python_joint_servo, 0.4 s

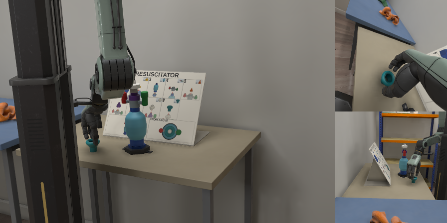R joints -106 -18 99 7 -45 -12, -53 333 817, 0 0 -100, -42 91 0, 67, tips 19 13 149, 31 99 150, 8 99 150, -13 49 80. Torso joints 822. Base. Camera 247 -1263 1328, 0 97 -25, 100 -1 -4
arm.servo_j([-1.847, -0.318, 1.729, 0.129, -0.777, -0.216])
arm.gripper.move(0.067)
arm.move_thumb(0.019, 0.013, 0.149)
arm.move_index(0.031, 0.099, 0.150)
arm.move_middle(0.008, 0.099, 0.150)
arm.move_ring(-0.013, 0.049, 0.080)
torso.move(0.822)
base.move(0.000, 0.000, 0.000)

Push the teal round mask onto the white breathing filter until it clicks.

arm.servo_j([-1.847, -0.313, 1.700, 0.131, -0.751, -0.219])
arm.gripper.move(0.065)
arm.move_thumb(0.019, 0.015, 0.149)
arm.move_index(0.031, 0.098, 0.150)
